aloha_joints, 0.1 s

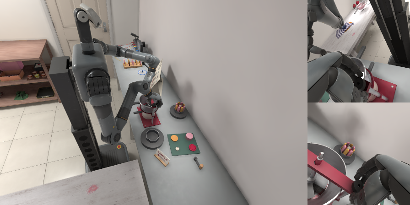R joints -1 24 -40 136 -10 -94 46, 423 -115 239, 0 -1 -100, 100 -5 0, 31, tips 17 24 123, 26 71 125, 6 71 125, -15 71 121. L joints 40 52 -43 114 100 -87 -68, 430 97 241, 0 2 -100, 62 79 1, 33, tips 17 -22 123, 26 -71 124, 6 -72 124, -15 -72 121. Torso joints 852. Base. Camera 86 -861 1023, 30 67 -68, 94 -34 8
[0.692, 0.903, -0.752, 1.991, 1.744, -1.524, -1.181, 0.34, 0.017, -0.022, 0.123, 0.026, -0.071, 0.124, 0.006, -0.072, 0.124, -0.015, -0.072, 0.121, -0.025, 0.419, -0.704, 2.379, -0.180, -1.646, 0.811, 0.32, 0.017, 0.024, 0.123, 0.026, 0.071, 0.125, 0.006, 0.071, 0.125, -0.015, 0.071, 0.121, 0.852, 0.000, 0.000, 0.000]

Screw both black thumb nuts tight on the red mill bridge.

[0.543, 1.012, -0.691, 2.164, 1.575, -1.259, -0.774, 0.35, 0.017, -0.022, 0.123, 0.025, -0.071, 0.124, 0.006, -0.071, 0.125, -0.015, -0.072, 0.121, -0.044, 0.585, -0.570, 2.451, 0.217, -1.431, 0.437, 0.33, 0.017, 0.022, 0.123, 0.025, 0.071, 0.125, 0.006, 0.070, 0.125, -0.015, 0.072, 0.121, 0.852, 0.000, 0.000, 0.001]
